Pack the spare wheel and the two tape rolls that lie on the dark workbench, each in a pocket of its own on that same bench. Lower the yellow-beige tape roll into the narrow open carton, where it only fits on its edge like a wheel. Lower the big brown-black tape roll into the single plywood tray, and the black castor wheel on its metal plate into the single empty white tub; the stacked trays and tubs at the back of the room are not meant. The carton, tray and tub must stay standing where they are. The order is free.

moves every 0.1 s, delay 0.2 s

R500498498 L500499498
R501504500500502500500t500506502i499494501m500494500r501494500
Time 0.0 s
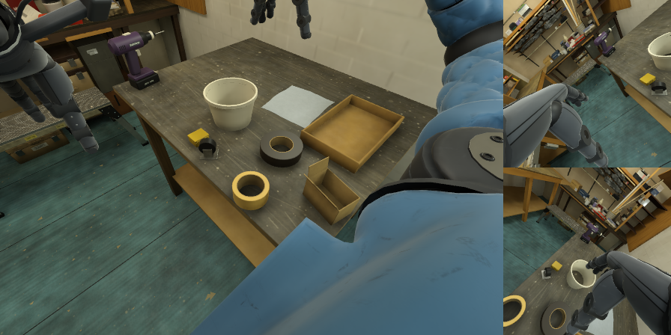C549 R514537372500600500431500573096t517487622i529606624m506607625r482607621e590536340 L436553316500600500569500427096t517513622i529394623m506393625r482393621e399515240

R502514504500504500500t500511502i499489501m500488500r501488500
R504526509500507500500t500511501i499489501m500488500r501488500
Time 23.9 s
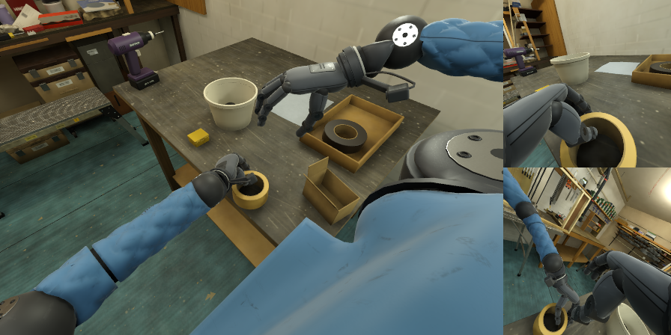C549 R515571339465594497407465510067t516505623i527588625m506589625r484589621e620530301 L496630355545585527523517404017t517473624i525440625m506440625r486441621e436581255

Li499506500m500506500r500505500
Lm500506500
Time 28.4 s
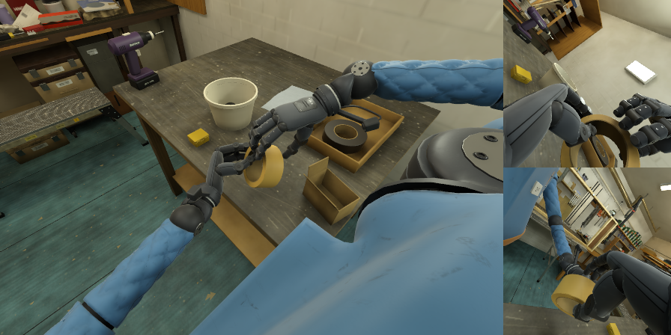C549 R512590338460591491414459470056t517513623i527585625m506586625r484586621e614540315 L500600349592490537538507408007t516470623i524447624m506445624r487452621e433597241

Rt500504500i500496500m500495500r500495500
Rt500503500i500495500m500495500
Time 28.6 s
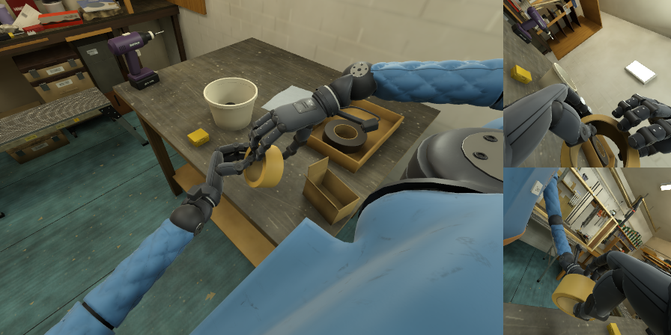C549 R512591338460591491414459470054t517514624i527584625m506585625r484586621e614540315 L500600349592490537538507408007t516470623i524447624m506445624r487452621e433597241

Ri499495500m500495500r500495500
Rt500504500i500495500m500495500r500495500
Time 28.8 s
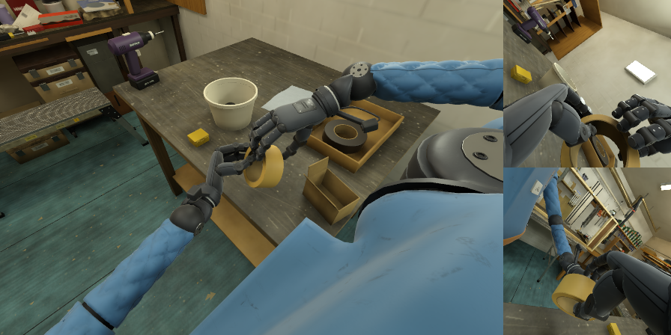C549 R512591338460591491414459470051t517514624i527582625m506582625r484582621e614540315 L500600349592490537538507408007t516470623i524447624m506445624r487452621e433597241

Rt500503500i500495500m500495500r500495500
Rt500499500i500499500m500495500r500495500
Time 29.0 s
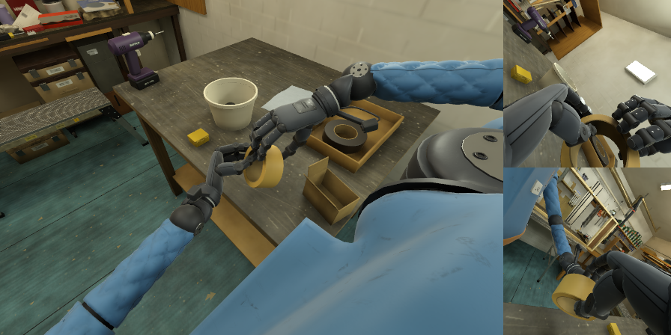C549 R512591338460591491414459470047t517516624i526579625m506580625r484580621e614540315 L500600349592490537538507408007t516470623i524447624m506445624r487452621e433597241

Rt500505500i500497500m500499500r500495500
Rt501520496i499490498m500496498r500498500
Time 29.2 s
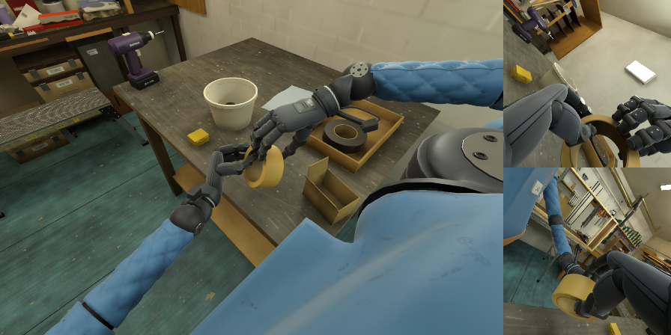C549 R512591338460591491414459470046t517515624i526578625m506577625r485577621e614540315 L500600349592490537538507408007t516470623i524447624m506445624r487452621e433597241

Rt503534491i499483497m500492498r500496499
Rt503536489i498481496m500490497r500495499
Rt504536488i498479495m500488497
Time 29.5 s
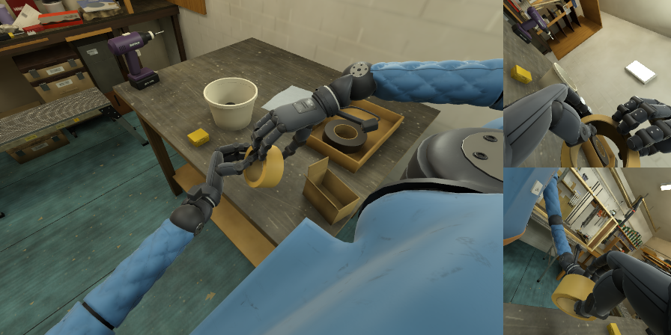C549 R512591338460591491414459470043t517517624i526577625m506577624r485577621e614540315 L500600349592490537538507408007t516470623i524447624m506445624r487452621e433597241

Ri498478495
Rt504535489
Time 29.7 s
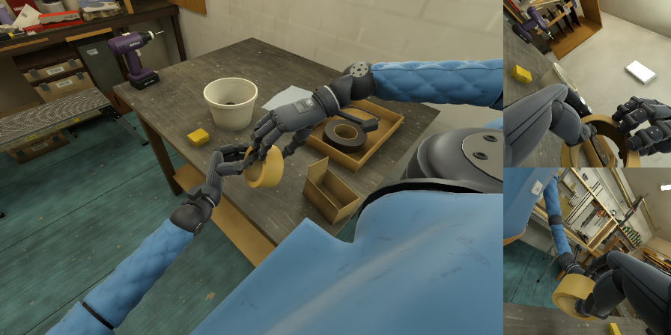C549 R512591338460591491414459470042t517519623i526577625m506577624r485577621e614540315 L500600349592490537538507408007t516470623i524447625m506445624r487452621e433597241

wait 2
Lt504481494i499510496m500506497r500501499
Lt500499500i500501500m500501500r500501500
Lt500501500i500499500m500499500r500499500
Lt500501500i500498500m500498500r500498500
Lt500501499i500498499m500498499r500497500
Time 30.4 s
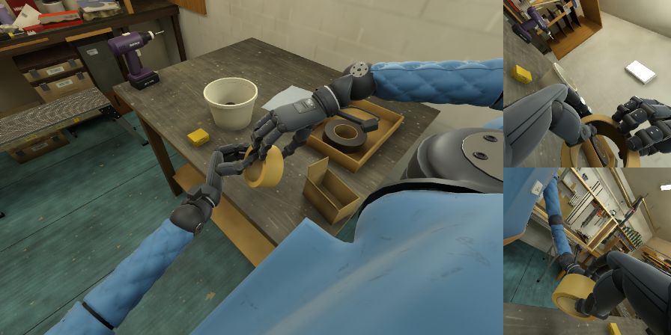C549 R512591338460591491414459470042t517519623i526577625m506577624r485577621e614540315 L500600349592490537538507408010t516471624i524446625m506445625r487452621e433597241

Lt500502500i500497500m500497500r500497500
Lt501506500i501489500m500490500r499490500
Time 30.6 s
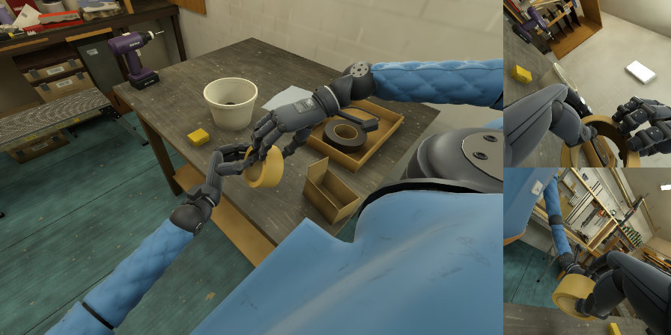C549 R512591338460591491414459470042t517519623i526577625m506577624r485577621e614540315 L500600349592490537538507408012t516473624i524444625m506443625r487451621e433597241

Lt501508500i501487500m500488500r498481500
Lt501505500i501489500m500490500r498482501
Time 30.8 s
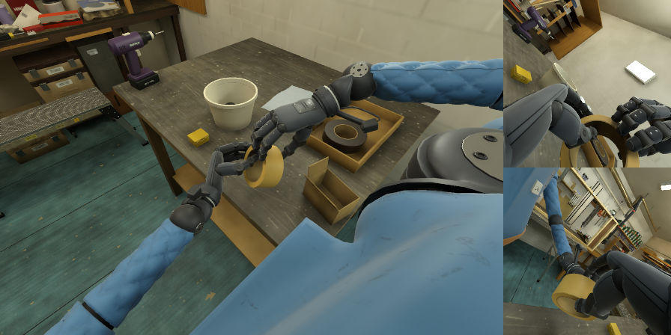C549 R512591338460591491414459470042t517519623i526577625m506577624r485576621e614540315 L500600349592490537538507408015t516474623i524443625m506442624r487449621e433597241

Lt500499500r499488500
hold
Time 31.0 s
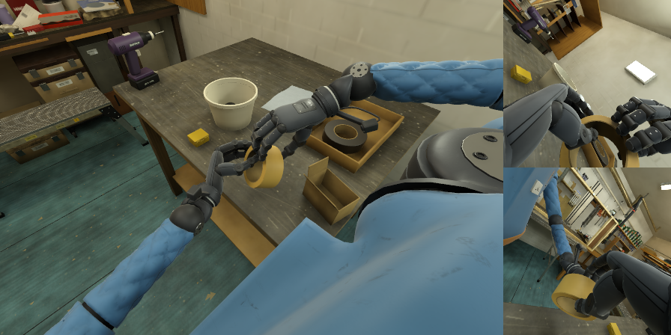C549 R512591338460591491414459470042t517519623i526577625m506577624r485576621e614540315 L500600349592490537538507408029t517479623i525434624m506433624r486437621e433597241

hold
hold
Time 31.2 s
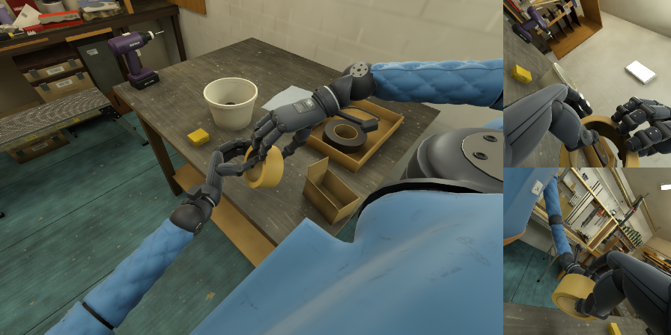C549 R512591338460591491414459470042t517519623i526577625m506577624r485576621e614540315 L500600349592490537538507408031t517478623i526431625m506430625r485430621e433597241

hold
L497497497
L490494495
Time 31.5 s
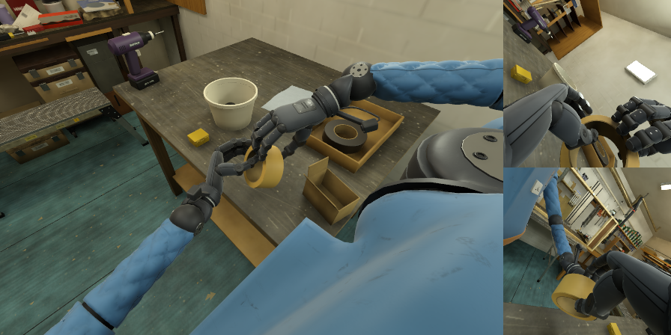C549 R512591338460591491414459470042t517519623i526577625m506577624r485576621e614540315 L500600349592490537538507408030t517477623i526430625m506430625r485429621e433597241

R504497500 L482490491
R512497503501499499500 L475487488
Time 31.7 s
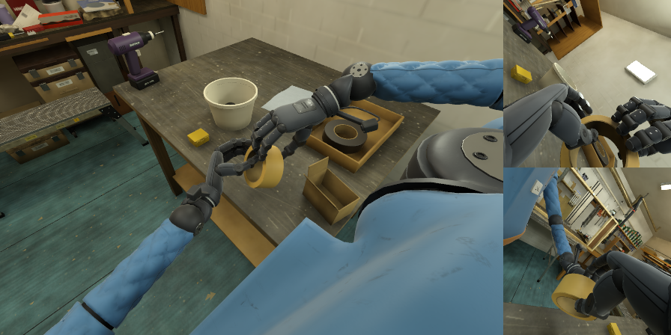C549 R512591338460591491414459470042t517519623i526577625m506577624r485576621e614540315 L499600349592490537538507408030t517477623i526430625m506430625r485429621e431597240

R521490502502498496500 L473488485
R527479498503496492500 L475490482
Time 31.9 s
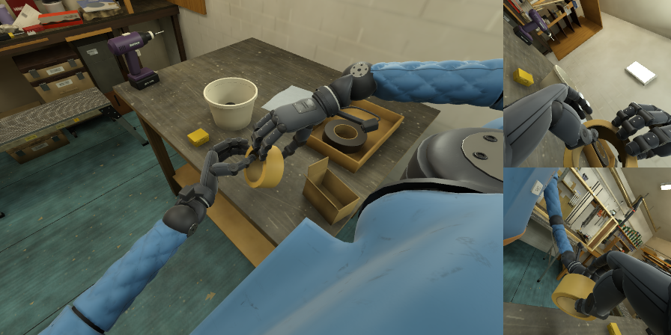C549 R514590339460591491414459469042t517519623i526577625m506577624r485576621e615540313 L495598347592490537538507408030t517477623i526430625m506430625r485429621e426597237

R535475494503495490500 L479493481
R544480492503495489500 L485495485
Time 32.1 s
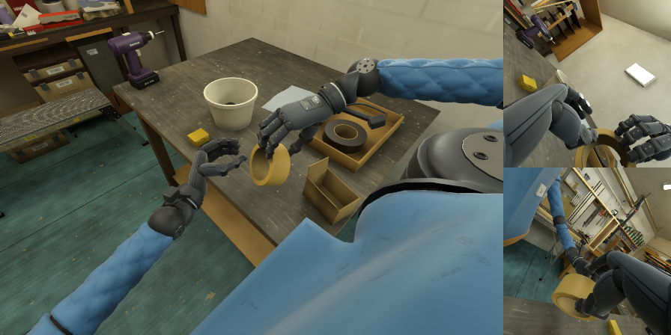C549 R519588340464593491413463467042t517519623i526577625m506577624r485576621e617538310 L489596344592490538538507408030t517477623i526430625m506430625r485429621e420598234

R549486492504494489500 L491497490
R551490492504494488500
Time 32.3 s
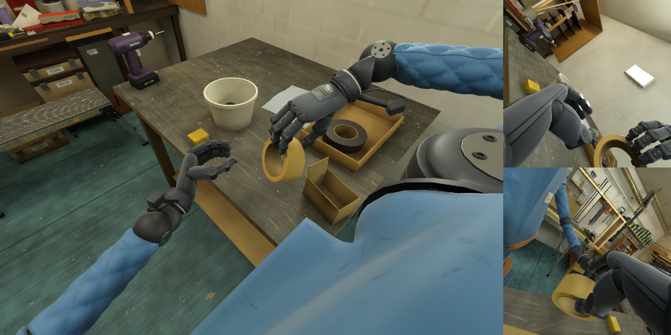C549 R528583339472596493412471463042t517519623i526577625m506577624r485576621e620537304 L484595340592490538538507408030t517477623i526430625m506430625r485429621e417598231

R547499492504494488500
R539512493504493487500
